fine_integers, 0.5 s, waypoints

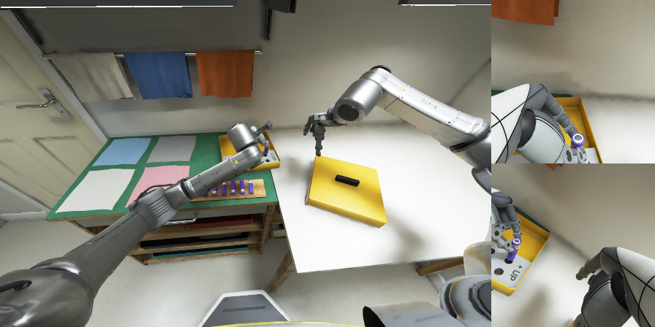R 613 -285 177, 0 0 -100, 100 0 0, 74, tips 9 -10 133, 17 112 134, 7 47 80, -11 44 71. L 703 -134 108, 17 -62 -76, -97 -26 0, 5, tips 16 -35 134, 17 -65 135, 7 -48 68, -11 -46 60. Base. Head -4 45. Camera 137 -7 564, 70 -4 -71, -6 -100 0
61272,-28469,17720,-22191,-22204,8,7365,874,-1011,13301,1663,11226,13388,662,4724,8048,-1076,4374,7135,70271,-13374,10778,20695,-15935,7623,496,1607,-3523,13365,1725,-6450,13534,737,-4827,6816,-1076,-4645,6044,0,0,0,-644,7903

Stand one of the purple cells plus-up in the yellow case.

61250,-28476,17691,-22206,-22211,13,7355,877,-993,13308,1657,11230,13385,623,4687,8056,-1093,4328,7181,70230,-13320,10487,20710,-15963,7643,0,1707,-4023,13265,1732,-5916,13357,737,-4825,7013,-1075,-4544,6241,0,0,0,-644,7904
